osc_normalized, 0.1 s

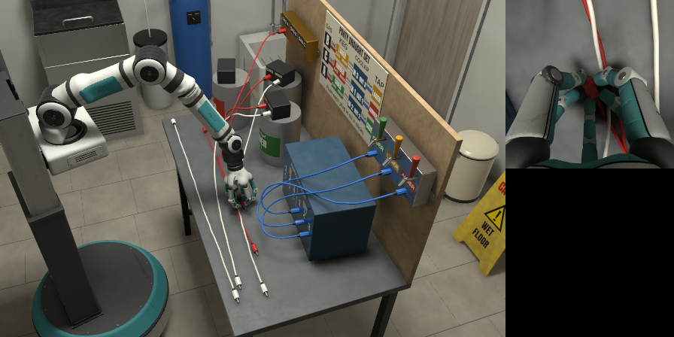R 555 -355 23, 0 -33 -94, -2 94 -33, 31, tips 0 -23 146, 22 -7 146, 13 19 145, -14 19 146, -22 -7 146. Base. Camera -143 -1522 1452, 39 62 -68, 85 -53 0

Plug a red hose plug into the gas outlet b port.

[0.000, 0.007, 0.009, -0.105, -0.002, -0.006, 0.61, 0.000, 0.000, 0.000, 0.000, 0.000, 0.000, 0.000, 0.000, 0.000, 0.000, 0.000, 0.000, 0.000, 0.000, 0.000, 0.000, 0.000, 0.000]
